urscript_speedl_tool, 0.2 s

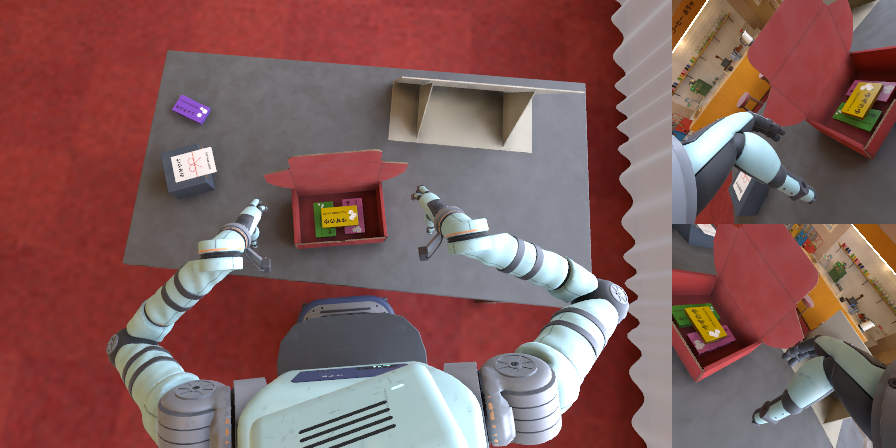R 187 903 217, 0 100 0, -32 0 95, 75, tips 13 -4 105, 18 83 105, 3 83 105. L -195 903 189, 0 100 0, -18 0 -98, 78, tips 13 6 104, 17 -85 105, 3 -84 105. Base. Camera 1886, -2 98 21, 100 2 0

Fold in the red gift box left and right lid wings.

speedl(in_tool([-0.037, 0.058, 0.007, -0.22, 0.25, 0.48]), a=5) # right
rq_move(74) # right
set_thumb([0.000, 0.055, 0.000]) # right
set_index([0.000, -0.061, 0.000]) # right
set_middle([0.000, -0.056, 0.000]) # right
speedl(in_tool([-0.002, -0.125, -0.055, 0.10, 0.82, -0.30]), a=5) # left
rq_move(63) # left
set_thumb([0.000, -0.055, 0.000]) # left
set_index([0.001, 0.055, 0.000]) # left
set_middle([0.000, 0.056, 0.000]) # left
set_base([0.000, 0.000, 0.00])
